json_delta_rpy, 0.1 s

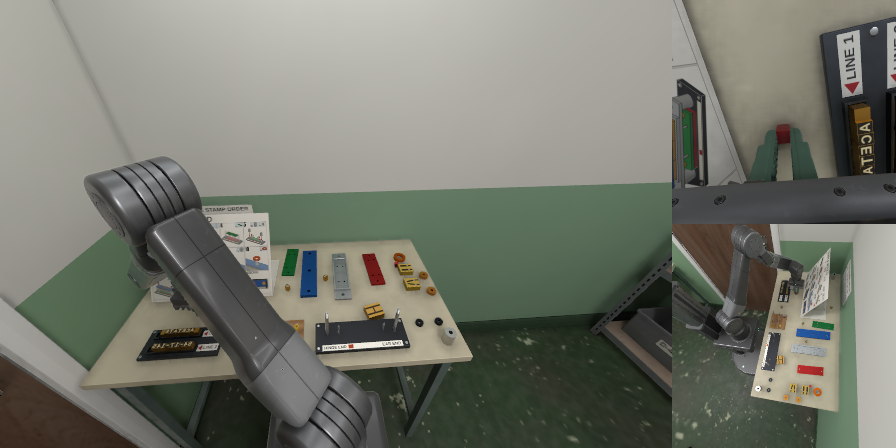R 425 391 24, 0 -1 -100, -99 12 0, 12. Base. Camera -81 -4 678, 83 -6 -56, -7 -100 0

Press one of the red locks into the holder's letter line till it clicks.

{"arm": {"position": {"x": -0.5, "y": 0.5, "z": 7.5}, "rotation": {"roll": 0.1, "pitch": 0.1, "yaw": 0.3}, "grip": 0.00}}
